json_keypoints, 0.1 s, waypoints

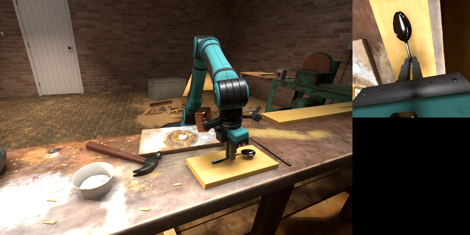R 830 -251 51, 0 20 -98, 100 0 0, 8. Camera 1213 -617 393, -85 35 -39, 37 93 4
{"arm": {"points": [830.4, -274.3, 168.4, 816.3, -250.8, 50.8, 844.0, -250.7, 50.7]}}

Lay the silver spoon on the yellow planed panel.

{"arm": {"points": [829.2, -275.6, 162.3, 819.5, -250.8, 44.9, 839.5, -250.8, 44.9]}}
